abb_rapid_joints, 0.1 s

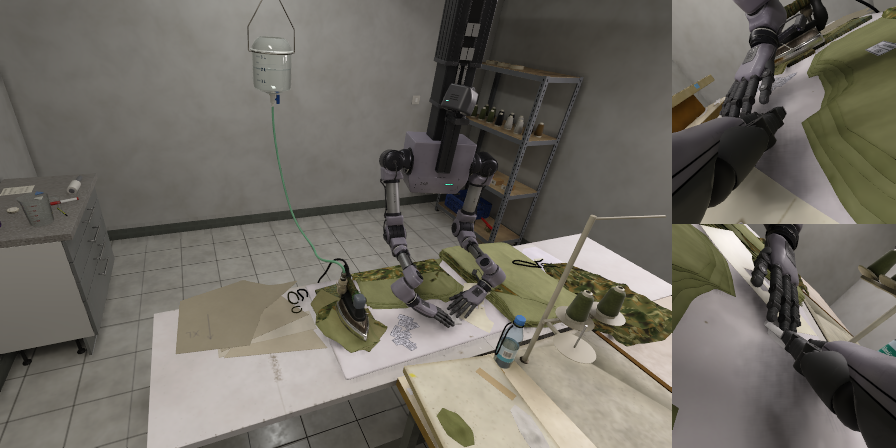R joints 16 -6 75 41 -77 -85, 507 -79 765, 14 17 -98, 17 97 19, 26, tips 56 104 75, 30 140 101, 5 149 106, -20 145 98, -44 122 85. L joints -3 -4 97 41 -73 -60, 410 106 759, 0 -23 -97, -55 81 -20, 30, tips 56 -104 74, 30 -143 97, 5 -154 102, -20 -145 97, -44 -123 85. Torso joints 503. Base. Camera 1617 -644 1890, -86 10 -50, 8 99 7
T_ROB_R: MoveAbsJ [16.3,-6.3,74.7,40.7,-77.4,-85.0], vmax, fine, tool0;
T_ROB_R: g_MoveTo 25.8;
T_ROB_R: Set_thumb [55.8,103.7,74.7];
T_ROB_R: Set_index [29.8,139.6,101.4];
T_ROB_R: Set_middle [5.0,149.4,106.1];
T_ROB_R: Set_ring [-20.1,144.6,98.0];
T_ROB_R: Set_little [-44.3,122.1,85.4];
T_ROB_L: MoveAbsJ [-3.2,-3.8,96.7,41.4,-73.3,-60.3], vmax, fine, tool0;
T_ROB_L: g_MoveTo 29.6;
T_ROB_L: Set_thumb [55.6,-103.8,74.3];
T_ROB_L: Set_index [30.3,-143.0,97.1];
T_ROB_L: Set_middle [5.0,-153.9,101.9];
T_ROB_L: Set_ring [-20.1,-144.8,97.2];
T_ROB_L: Set_little [-44.5,-122.9,84.7];
Set_torso [503.4];
Set_base [0.0,0.0,0.0];

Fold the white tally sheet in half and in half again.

T_ROB_R: MoveAbsJ [15.7,-8.5,76.8,37.2,-78.2,-83.9], vmax, fine, tool0;
T_ROB_R: g_MoveTo 22.8;
T_ROB_R: Set_thumb [55.2,103.8,74.3];
T_ROB_R: Set_index [29.6,136.3,103.6];
T_ROB_R: Set_middle [5.0,147.4,108.1];
T_ROB_R: Set_ring [-20.4,144.1,97.5];
T_ROB_R: Set_little [-44.5,122.0,85.0];
T_ROB_L: MoveAbsJ [-3.1,-4.2,96.2,39.8,-74.1,-59.4], vmax, fine, tool0;
T_ROB_L: g_MoveTo 28.2;
T_ROB_L: Set_index [30.6,-143.2,96.5];
T_ROB_L: Set_middle [5.0,-152.9,102.9];
T_ROB_L: Set_ring [-19.2,-137.4,104.6];
T_ROB_L: Set_little [-44.2,-123.9,84.0];
Set_base [0.2,-0.2,0.0];
